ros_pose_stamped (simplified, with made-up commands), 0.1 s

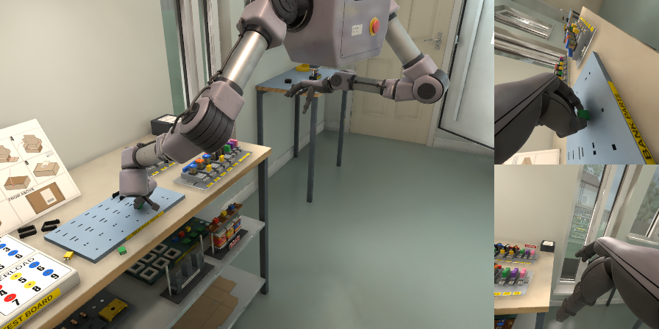R 316 -239 211, 45 38 -81, 89 -17 42, 96, tips 15 -12 123, 26 105 124, 5 106 125, -16 106 122, -40 102 103. L 374 484 37, 56 12 -82, -43 89 -16, 6, tips 15 -28 124, 21 -55 124, 5 -43 114, -11 -40 66, -27 -38 59. Base. Camera -602 945 655, 65 -63 -44, -71 -71 -3
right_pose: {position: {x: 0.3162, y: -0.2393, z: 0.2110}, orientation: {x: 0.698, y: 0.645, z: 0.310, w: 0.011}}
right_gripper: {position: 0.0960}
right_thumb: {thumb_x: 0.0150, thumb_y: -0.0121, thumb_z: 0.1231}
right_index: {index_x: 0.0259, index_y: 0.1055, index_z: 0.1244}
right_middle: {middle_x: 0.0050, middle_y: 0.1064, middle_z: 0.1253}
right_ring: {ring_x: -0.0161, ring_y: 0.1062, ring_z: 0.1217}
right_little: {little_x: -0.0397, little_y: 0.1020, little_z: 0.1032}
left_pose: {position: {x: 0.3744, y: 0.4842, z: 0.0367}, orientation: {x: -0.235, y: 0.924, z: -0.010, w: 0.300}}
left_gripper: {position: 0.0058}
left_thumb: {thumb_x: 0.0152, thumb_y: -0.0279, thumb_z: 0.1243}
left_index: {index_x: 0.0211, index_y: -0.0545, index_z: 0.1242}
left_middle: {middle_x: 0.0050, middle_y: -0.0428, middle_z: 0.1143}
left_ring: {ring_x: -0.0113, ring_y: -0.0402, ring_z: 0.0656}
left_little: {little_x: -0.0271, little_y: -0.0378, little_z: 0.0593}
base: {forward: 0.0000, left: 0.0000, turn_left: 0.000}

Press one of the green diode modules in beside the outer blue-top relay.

right_pose: {position: {x: 0.3161, y: -0.2393, z: 0.2111}, orientation: {x: 0.698, y: 0.645, z: 0.310, w: 0.011}}
right_index: {index_x: 0.0259, index_y: 0.1054, index_z: 0.1244}
right_ring: {ring_x: -0.0161, ring_y: 0.1062, ring_z: 0.1218}
left_pose: {position: {x: 0.3744, y: 0.4841, z: 0.0406}, orientation: {x: -0.235, y: 0.924, z: -0.010, w: 0.300}}
left_gripper: {position: 0.0000}
left_thumb: {thumb_x: 0.0190, thumb_y: -0.0471, thumb_z: 0.1176}
left_index: {index_x: 0.0201, index_y: -0.0398, index_z: 0.1174}
left_middle: {middle_x: 0.0050, middle_y: -0.0425, middle_z: 0.1136}
left_ring: {ring_x: -0.0116, ring_y: -0.0406, ring_z: 0.0650}
left_little: {little_x: -0.0271, little_y: -0.0378, little_z: 0.0594}
base: {forward: -0.0001, left: 0.0000, turn_left: 0.000}
